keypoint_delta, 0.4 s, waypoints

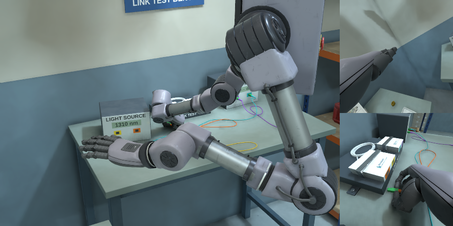R -25 791 1659, -32 87 39, 91 16 39, 0, tips 16 36 108, 22 55 108, 5 44 63, -12 42 56, -28 39 52. L -161 563 927, -43 85 31, 78 52 -34, 29, tips 56 -104 74, 30 -143 97, 5 -153 102, -20 -145 97, -44 -122 85. Base. Camera 789, -1 40 92, 100 3 0

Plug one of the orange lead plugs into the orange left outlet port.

R508474490t501509496i499492496m500501499r500500500l500501499 L500500500496498501504502499t499500500i500500500m500500500r500500500 B500500500
